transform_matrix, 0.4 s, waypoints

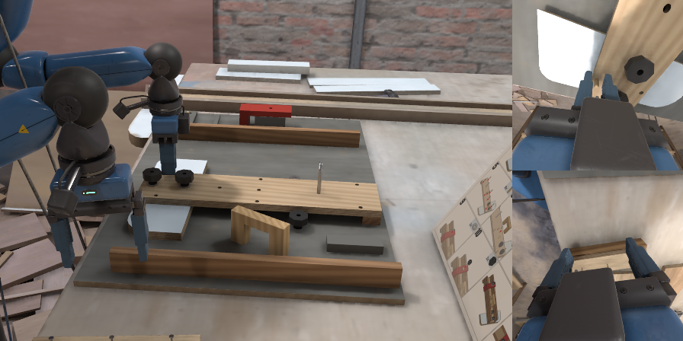R 321 -160 948, 6 1 -100, 95 31 6, 90. L 251 263 864, 0 0 -100, 27 -96 0, 20. Base. Camera 654 -749 1411, -19 87 -46, 98 22 2
right matrix: -0.310 0.949 0.058 0.321 0.951 0.310 0.012 -0.160 -0.006 0.059 -0.998 0.948; gripper: 0.090
left matrix: 0.963 0.271 0.004 0.251 0.271 -0.963 0.002 0.263 0.004 -0.001 -1.000 0.864; gripper: 0.020
base: 0.000 0.000 0.000

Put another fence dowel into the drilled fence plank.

right matrix: -0.310 0.949 0.058 0.320 0.951 0.310 0.012 -0.160 -0.006 0.059 -0.998 0.948
left matrix: 0.963 0.271 0.004 0.275 0.271 -0.963 0.002 0.291 0.004 -0.001 -1.000 0.900
